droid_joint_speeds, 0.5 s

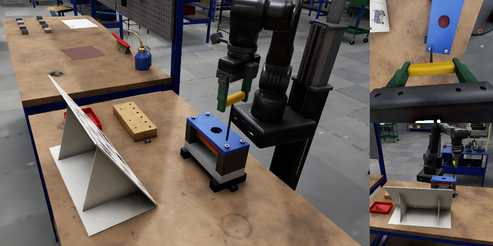R joints -46 33 58 0 90 114, 489 353 290, 0 0 -100, -93 -38 0, 84. Torso joints 457. Base. Camera 881 934 624, -35 -78 -51, -93 37 6

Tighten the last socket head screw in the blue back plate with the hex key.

[0.13, -0.19, 0.28, 0.00, -0.09, -2.11, 0.36, 0.000, 0.000, 0.000, 0.000]
